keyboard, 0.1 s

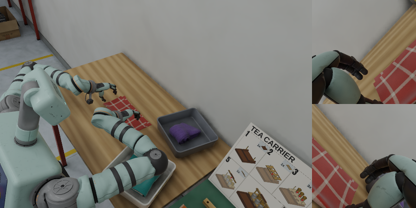R -29 906 831, 28 93 23, 70 -36 61, 51, tips 12 7 104, 18 71 105, 3 71 105. L -146 903 993, 29 93 23, -74 37 -56, 51, tips 13 -6 105, 17 -70 105, 3 -71 105. Base. Camera 1784, 7 68 73, 100 -10 0

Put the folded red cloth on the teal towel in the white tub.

R> a1 w5 k2 q6 x1 L> a5 r13 w6 e5 j2 x1
